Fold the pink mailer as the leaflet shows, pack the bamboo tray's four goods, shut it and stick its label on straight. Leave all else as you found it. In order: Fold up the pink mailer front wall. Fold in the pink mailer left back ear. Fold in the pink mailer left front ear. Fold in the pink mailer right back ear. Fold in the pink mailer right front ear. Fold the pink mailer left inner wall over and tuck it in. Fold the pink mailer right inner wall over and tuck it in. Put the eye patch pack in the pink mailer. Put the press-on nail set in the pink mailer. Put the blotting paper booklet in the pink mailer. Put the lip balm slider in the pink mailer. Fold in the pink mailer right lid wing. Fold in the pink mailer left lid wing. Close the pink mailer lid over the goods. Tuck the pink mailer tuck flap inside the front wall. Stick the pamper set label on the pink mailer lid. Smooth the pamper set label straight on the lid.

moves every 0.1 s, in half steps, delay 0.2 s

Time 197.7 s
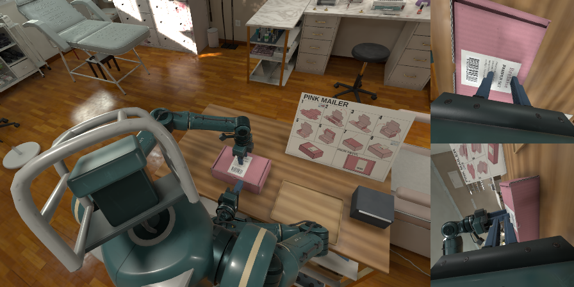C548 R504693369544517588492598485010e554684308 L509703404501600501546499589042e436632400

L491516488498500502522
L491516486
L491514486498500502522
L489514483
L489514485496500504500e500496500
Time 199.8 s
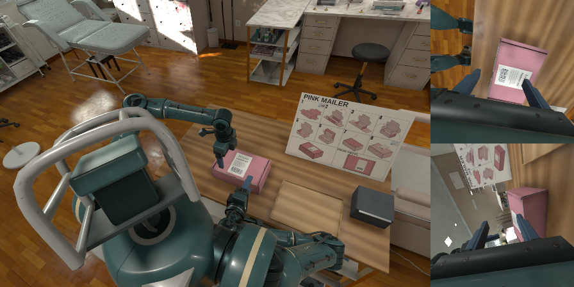C548 R513687365544517588492598485060e561682298 L491682393500600500546500589090e418617404

hold
hold
hold
hold
hold
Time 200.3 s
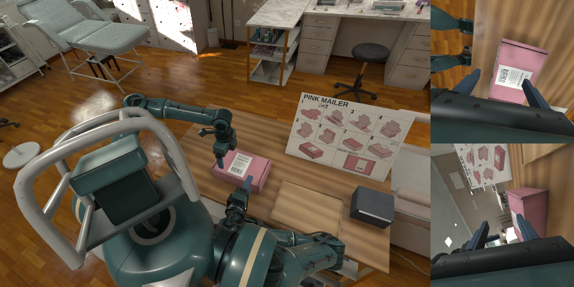C548 R513687365544517588492598485060e561682298 L491682393500600500546500589090e418617404

hold
hold
hold
hold
hold
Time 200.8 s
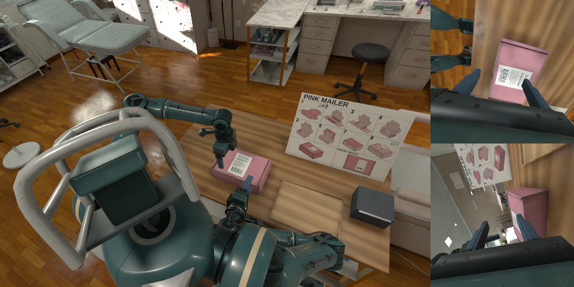C548 R513687365544517588492598485060e561682298 L491682393500600500546500589090e418617404

done
